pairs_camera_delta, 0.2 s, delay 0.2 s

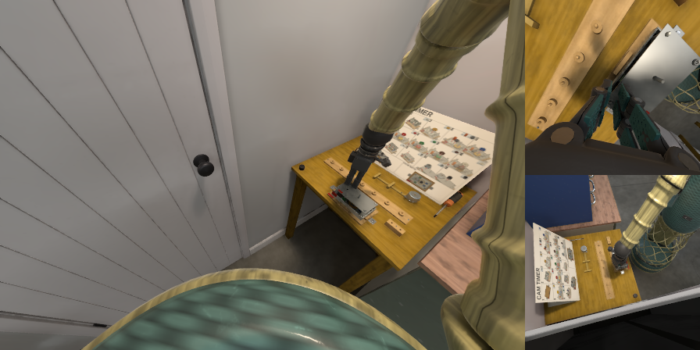R 377 26 732, 1 71 70, -62 56 -55, 15. Camera 1414, 0 -70 -72

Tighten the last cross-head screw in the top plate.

position x=+3 y=-3 z=+3 rotation rx=+0.0 ry=-13.8 rz=-14.1
